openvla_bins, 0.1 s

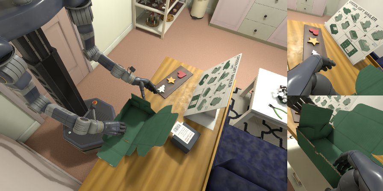R -153 181 968, 13 26 96, 99 -2 -13, 58, tips 15 10 124, 21 83 125, 4 83 125, -13 86 121, -28 87 109. L 40 -4 984, 46 89 3, -74 40 -54, 93, tips 16 7 125, 21 -101 126, 4 -101 126, -12 -101 122, -28 -101 104. Base. Camera 933, 3 -54 -84

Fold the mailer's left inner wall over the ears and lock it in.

128 128 128 128 128 128 156 128 127 128 128 128 128 128 128 128 129 127 129 128 128 128 131 134 127 117 123 136 250 128 128 128 128 128 128 128 128 128 128 128 128 128 128 128 128 128 128
